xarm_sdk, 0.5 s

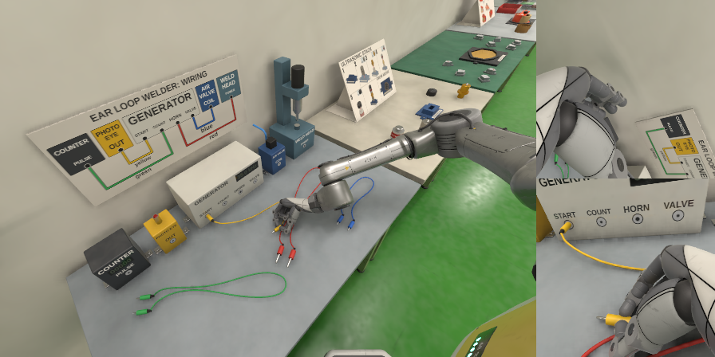R 582 -161 7, 7 67 -74, 99 -13 -3, 0, tips 17 36 122, 20 57 123, 7 47 69, -11 45 61. L 534 385 475, 62 -77 -14, -66 -61 44, 104, tips 9 10 133, 25 -112 135, 6 -113 135, -11 -113 131. Base. Camera 248 144 704, 54 -45 -71, -70 -71 -7
right.set_servo_cartesian([582.1, -160.8, 6.8, -177.7, -42.5, 80.9])
right.set_gripper_position(0)
right.move_thumb(17.3, 36.4, 122.2)
right.move_index(19.6, 57.5, 123.5)
right.move_middle(7.0, 47.4, 69.0)
right.move_ring(-10.7, 45.4, 60.9)
left.set_servo_cartesian([534.3, 385.1, 475.2, 107.2, -62.7, 23.5])
left.set_gripper_position(850)
left.move_thumb(8.8, 9.9, 133.1)
left.move_index(24.9, -112.5, 134.8)
left.move_middle(6.5, -112.5, 135.3)
left.move_ring(-11.4, -113.3, 131.3)
base.move(0.0, 0.0, 0.0)

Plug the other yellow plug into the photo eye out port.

right.set_servo_cartesian([591.8, -134.5, 38.1, -173.2, -43.7, 70.3])
right.move_thumb(17.3, 43.6, 120.4)
right.move_index(20.4, 51.6, 120.6)
right.move_middle(6.9, 48.0, 68.0)
right.move_ring(-10.7, 46.4, 59.9)
left.set_servo_cartesian([534.3, 384.7, 475.3, 107.2, -62.7, 23.4])
